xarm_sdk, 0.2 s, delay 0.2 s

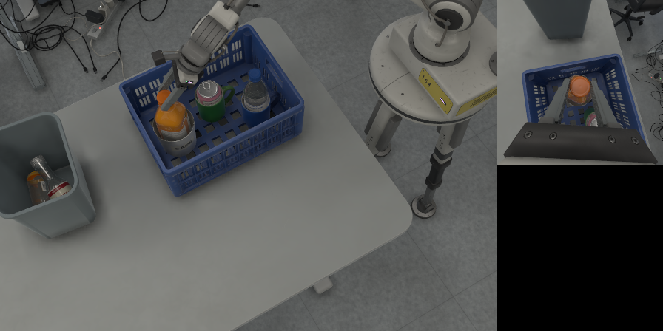R 686 -200 250, 52 -16 -84, -29 -96 0, 40. Camera 820 557 1439, -17 -38 -91, -88 48 -4
arm.set_servo_cartesian([686.5, -200.3, 250.0, 179.9, -32.9, -16.8])
arm.set_gripper_position(420)

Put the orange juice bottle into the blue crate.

arm.set_servo_cartesian([685.9, -199.8, 247.7, 179.8, -33.1, -16.8])
arm.set_gripper_position(314)
